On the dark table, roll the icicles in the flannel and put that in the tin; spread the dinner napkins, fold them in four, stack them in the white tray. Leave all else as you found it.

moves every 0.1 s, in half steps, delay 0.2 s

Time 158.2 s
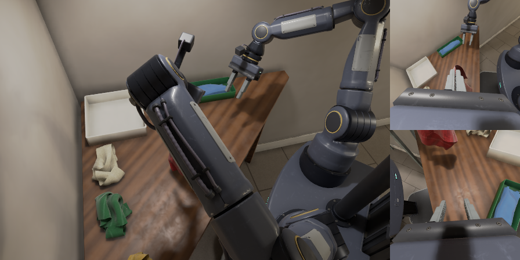C552 R540678435464582456427505569044e631598446 L498613369518571568589518458002e531594268

hold
hold
hold
hold
hold
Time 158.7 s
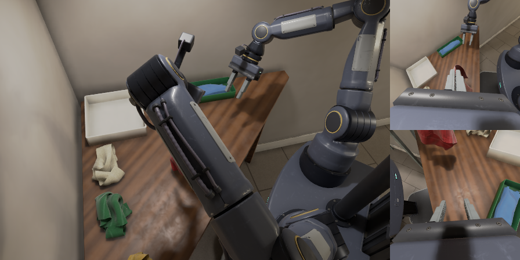C552 R540678435464582456427505569044e631598446 L498613369518571568589518458002e531594268

hold
hold
hold
hold
hold
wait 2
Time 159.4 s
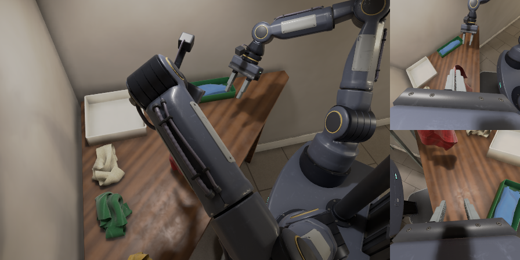C552 R540678435464582456427505569044e631598446 L498613369518571568589518458002e531594268

hold
R496500493497500504496 L502500499500494500500
R492500486493500508500 L502500499500486500500
R486500480488500511500 L503498496500478500500
R481500474484498516500 L503496496502472499500
R476500470480498518500 L502496499500468500500
R478500469480500518500 L501496497500468500500
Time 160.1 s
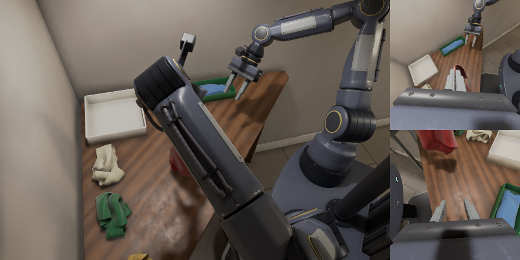C552 R538678432460578452427505568044e632600448 L498613369511571570593518467002e536591267

R476500470481500520500 L503496496500468500500
R476500470483500519500 L503498496500468500500e567472513
R476502470482498517500 L502500499500466500500
R478500469482498517500 L501500497500468500500
R476500470482500517500 L500500496500468500500
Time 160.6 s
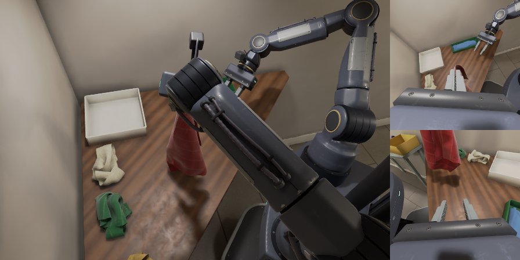C552 R531679423448558438425504567040e632614458 L498613369487571569598518499002e557581269

R475500468481500520500 L500496496500468500500
R478500469481498520500 L501496497500468500500
R478500469482498517500 L503496496500466500500
R476500470482500517500 L503498496500466500500
R475500468481500520500 L501498497500468500500
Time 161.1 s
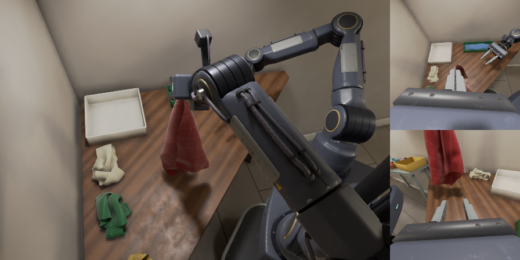C552 R524679416441538429424503565040e632628466 L498613369469571563595518526002e556583266

R476502470481500520500 L501498497500468500500
R476502470482500517500 L500498496500466500500
R476500470482498517500 L501498497500468500500
R478500469482498517500 L501498497501468502500
R485500477486500512500 L501498497501476502500
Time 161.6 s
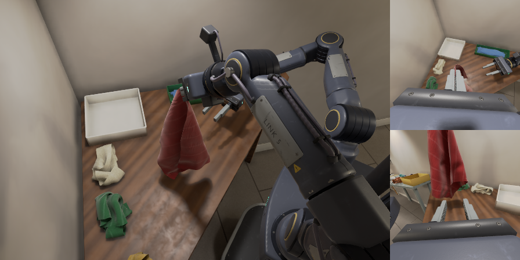C552 R517680408437515424423501564040e628650471 L497612369451571551582518554002e558581268

R491498484492500509500 L503498496500484500500
R495498491
L502498499500496500500
L501498497
hold
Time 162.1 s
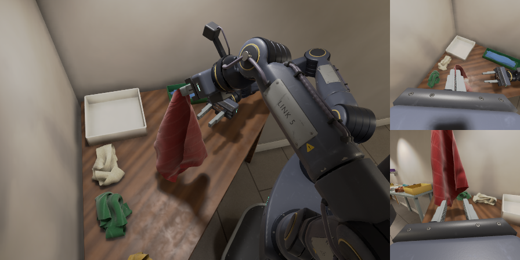C552 R513680403437500423423500563040e624666471 L497612368442571540570519569002e561579272

hold
hold
hold
hold
hold
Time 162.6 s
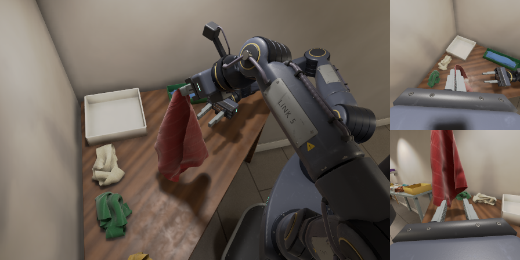C552 R513680403437500423423500563040e624666471 L497612368441571540569518570002e561579273

hold
hold
hold
hold
hold
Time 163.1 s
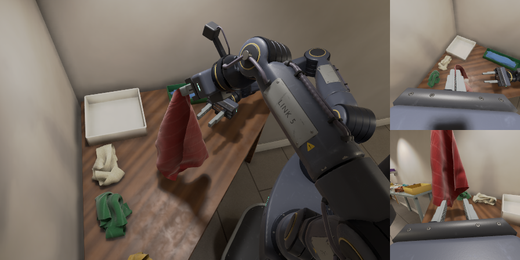C552 R513680403437500423423500563040e624666471 L497612368441571540569518570002e561579273

hold
hold
hold
hold
hold
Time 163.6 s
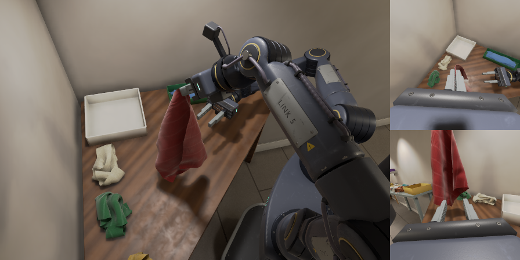C552 R513680403437500423423500563040e624666471 L497612368441571540569518570002e561579273

hold
hold
hold
hold
hold
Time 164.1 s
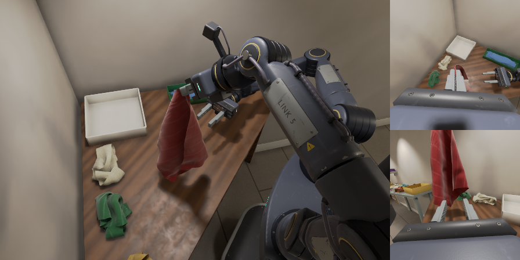C552 R513680403437500423423500563040e624666471 L497612368441571540569518570002e561579273

hold
hold
hold
hold
hold
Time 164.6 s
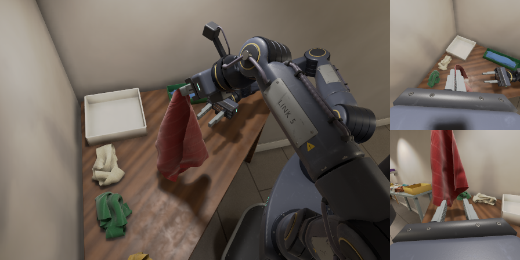C552 R513680403437500423423500563040e624666471 L497612368441571540569518570002e561579273

hold
hold
hold
R492498486500500500496
R482496476
R475496468
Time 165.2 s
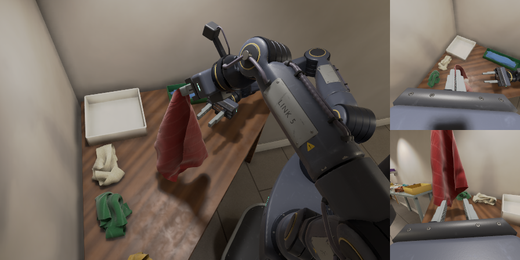C552 R513680403437500423423500563040e624666471 L497612368441571540569518570002e561579273

R470496464
R468496460500500500496
R468494460
R471494461
R471494461
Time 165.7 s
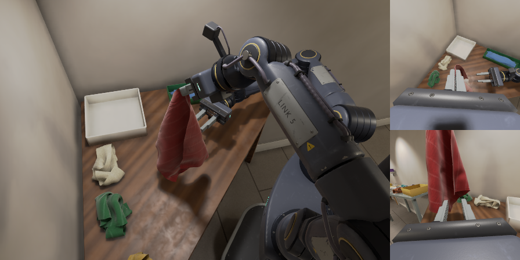C552 R505679393437500422422500563032e611668470 L497612368441571540569518570002e561579273

R469496462
R470496464
R475496468
R481496474
R489496485
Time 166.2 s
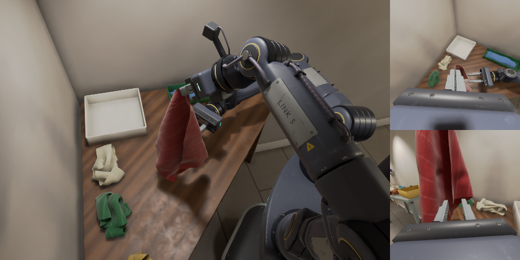C552 R497679384437500422422500563032e602669468 L497612368441571540569518570002e561579273

hold
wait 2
R502500499500500500496
hold
hold
R502498499
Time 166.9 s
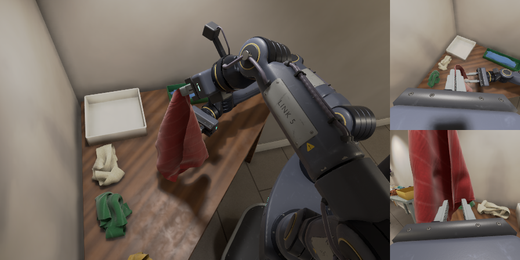C552 R494678381437500423423500563032e598670466 L497612368441571540569518570002e561579273

R502498499500500500496
hold
R502498499500500500496
hold
R502498499500500500496
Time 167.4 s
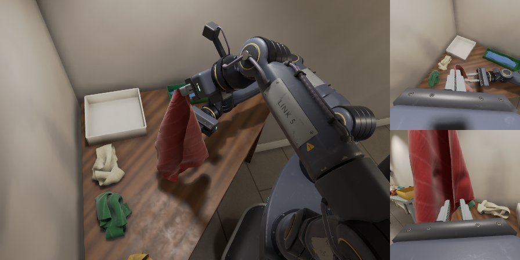C552 R494678381437500422422500563024e598670466 L497612368441571540569518570002e561579273

hold
R502498499501500502496
hold
R502500499500500500497
hold
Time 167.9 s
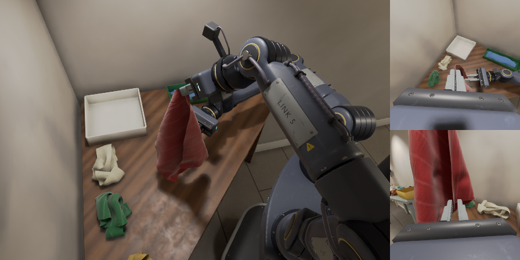C552 R494678381437500422422500563012e598670466 L497612368441571540569518570002e561579273

R502498499500500500497
hold
hold
hold
R501500497500500500497
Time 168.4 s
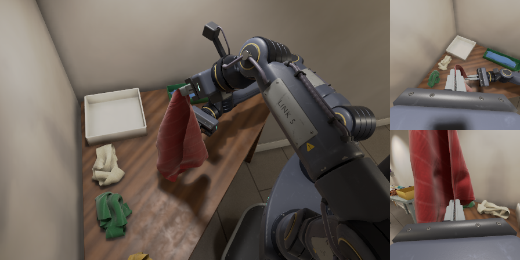C552 R494678381437500422422500563002e598670466 L497612368441571540569518570002e561579273

hold
hold
R502498499500500500505
hold
hold
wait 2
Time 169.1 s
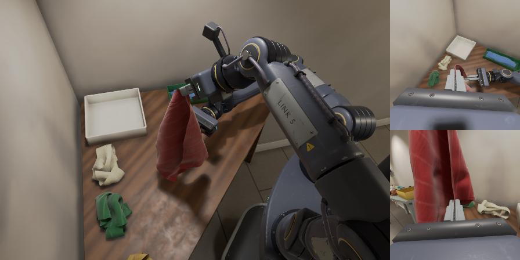C552 R494678380437500422422500563002e598670466 L497612368441571540569518570002e561579273

hold
R507492505505500497500 L504502495502506499500
R518484511510500494500 L508504493503514498500e481514474
R528474514516498488500 L510508490503520498500e468522459
R538466518520496486500 L513514486505526497500e461530451
R542462522523496485500 L512516484504530495500e459538447
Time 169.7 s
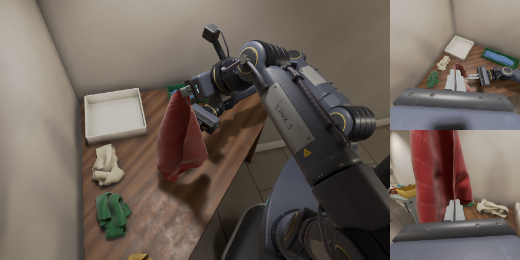C552 R496676382437504423423500563002e599664467 L498613368444570543573517566002e559581269

R543460524525496484500 L514514485506532494500e458542450
R543460524525494484500 L514514485506534494500
R542460522525496484500 L514514485507532496500
R542460522525496484500 L513516486505530497500
R545460523524496482500 L514514485505532497500
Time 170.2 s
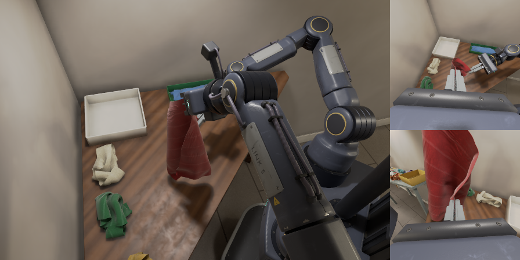C552 R507667388442530424420498560002e609627464 L501617364462570561589511544002e547591256

R543462524522496483500 L514514485504532495500
R544460526525494484500 L514514485506532494500
R542460525525494484500 L514514485506532494500
R542460525525496484500 L513514486505532497500
R543460524525496484500 L514514488505532497500
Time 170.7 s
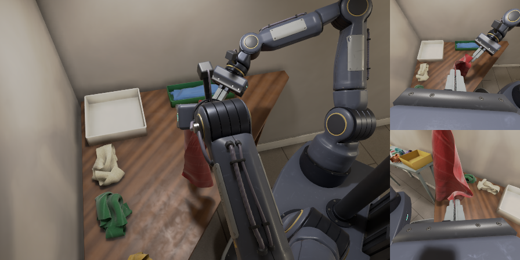C552 R520655396453558434417497556002e622597445 L504622360487567573599505513002e532610246

R543462524523496485500 L515514487505532497500
R544462526525496484500 L515514487504532495500
R543462524524496482500 L513514486504532495500
R543460524524496482500 L514514485507532496500
R542462525523494485500 L514516485507530496500
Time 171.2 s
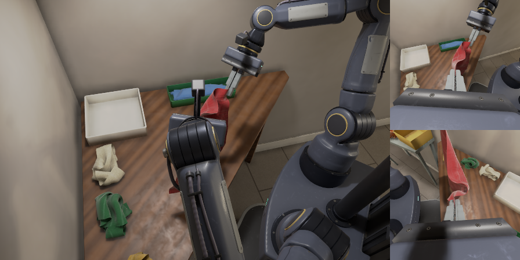C552 R530645402464577447416497553002e629587433 L507625357510563577599502485002e522622244

R544462526523494485500 L515514487504530495500
R541466523522496483500 L512512489503528496500
R530472517518498487500 L511510491503524498500
R520482512512498493500 L508506493503516498500
R513492507 L505502497
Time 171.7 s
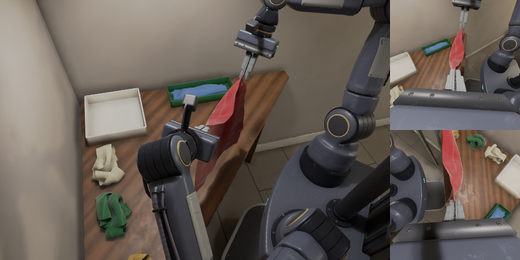C552 R541635409479592465413499550002e632583424 L511630353535559573590500457002e514635247

L504500500500502500500
hold
hold
R502498499 L502498499
hold
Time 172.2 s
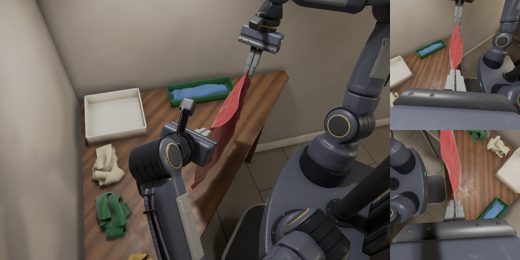C552 R544633410483594470413500549002e632582423 L511631352541557571587500451002e512637248

hold
hold
hold
hold
hold
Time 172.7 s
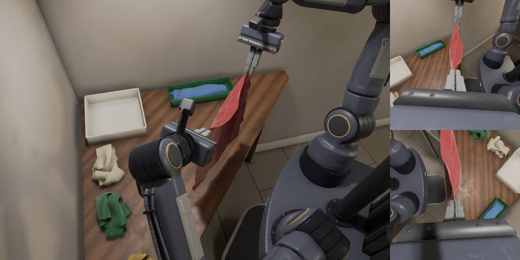C552 R544633410483594470413500549002e632582423 L511631352540557571587500451002e512637248

hold
hold
hold
hold
hold
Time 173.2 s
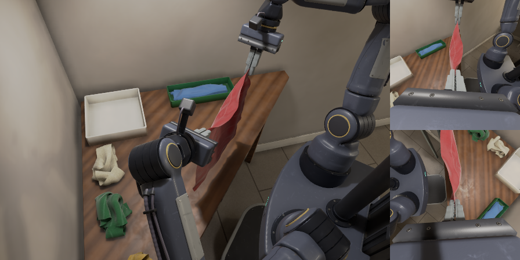C552 R544633410483594470413500549002e632582423 L511631352540557571587500451002e512637248

hold
hold
hold
R519502494503500498500 L517502493498500501500
R538506486507500496500 L535506485497500502500
R558508477510500494500 L556510473495500503500
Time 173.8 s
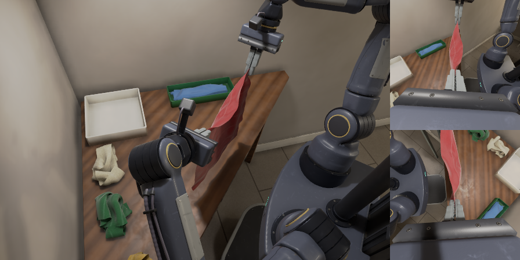C552 R544633410483594470413500549002e632582423 L511631352540557571587500451002e512637248

R574512472512500493500 L570516465495500503500
R579520469514500492500 L577524461493500504500
R575530469515500489500 L574534465491502505500
R561552477509498492500 L557556475491502505500
R542574485505498497500 L539576483493500504500
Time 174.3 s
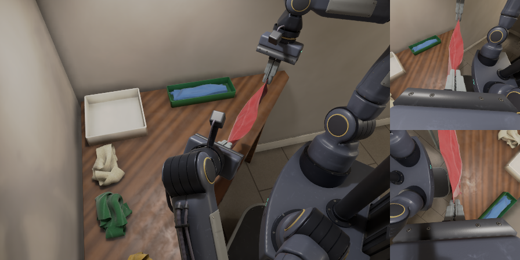C552 R559636404488597480413499549002e644577402 L526635345538562569587500452002e520637239

R523588492e505500484 L522588490493500504500
R510594497e488498511 L510594497491502505500e507538487
R503596501e478498535 L503596498491502505500
R503596501 L502596499491500505500
R502594503 L500594500491498505500
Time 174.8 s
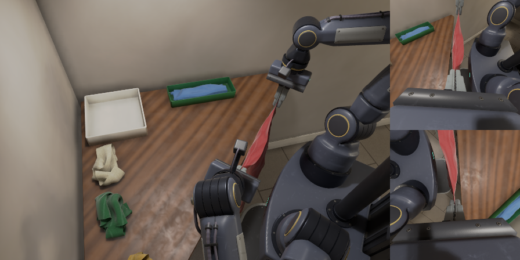C552 R569657400492598485413500549002e648577394 L536656340536568564587500451002e526646232

R498594505499500498500 L497594504492498502500
R491588508496502493500 L491590508488496500500
R483576510494502485500 L483578510484492493500e478506515
R477568513490500478500 L479570512480488486500e466504526
R474564515489500472500 L474564515479484482500
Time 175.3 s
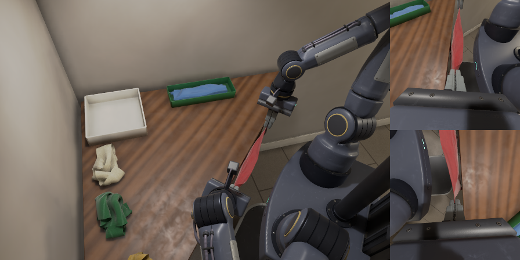C552 R568683401494598483413503549002e635581420 L535683341534574558588497452002e526652231

R470558517487500468500 L469556518478482481500
R467554519487500468500 L464552518478482481500
R464546522490502474500e421578547 L462544522479482482500
R461538524494502481500 L458536524479480482500
R460528523499502489500 L456528525478478485500
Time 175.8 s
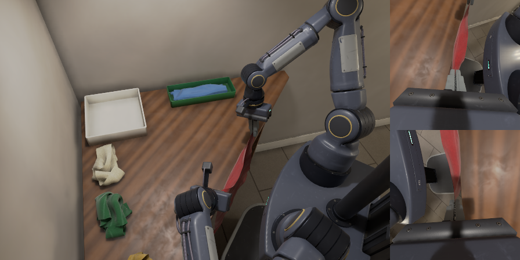C552 R560700405520594472418531547002e608601447 L527700346540578549591474468002e516652240

R458522524503504494500 L456522525479476487500
R455518526504504495500 L453518527479476487500e466498546
R453514527505504497500 L451516527479476487500
R453514527505504497500 L451516527479476487500
R453514527505504497500 L451514527479476487500
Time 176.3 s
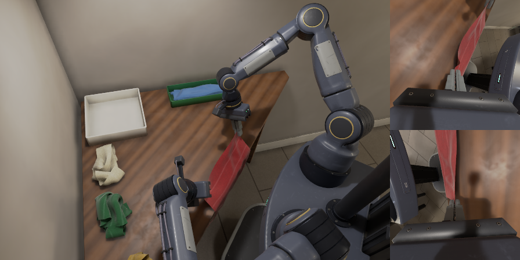C552 R547709413530591470424542550002e591615452 L513709353543581540589455497002e504651255

R453514527503502498500 L452512529479476487500
R453512527503502498500 L451512527480476488500e477502552
R453510527504504500500 L449510528484480493500e479510548
R452508529506504503500 L449510528488484495500
R449508531507502505500 L449510531490488499500
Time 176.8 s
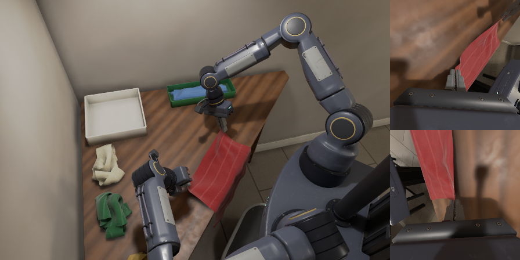C552 R534713419532591472426542553002e583622450 L500713360545583534581446524002e498650267

R446510530508502507500 L445508533493488499500
R444508531507502508500 L444506531493488499500
R446506530507502508500 L444506531493490499500
R446506530508502509500 L444506531491490500500e489512559
R446506530509502508500 L446506530491490500500e490518563
